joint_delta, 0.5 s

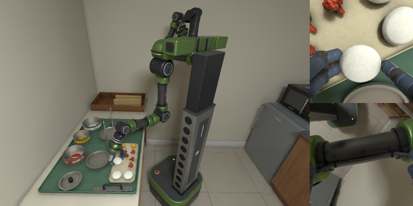R joints -5 80 125 -4 115 2, 276 -197 1513, 0 0 -100, 100 0 0, 126, tips 0 -75 146, 12 74 147, -12 74 147. L joints 91 -10 113 -9 -64 -166, 59 606 883, 0 1 -100, -24 97 0, 52, tips 0 35 145, 12 -34 147, -12 -35 147. Torso joints 699. Base. Camera -605 895 1697, 65 -59 -48, -66 -75 3

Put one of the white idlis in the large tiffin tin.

L338593469450405574485t500497499i500503500m500502499 B500500500
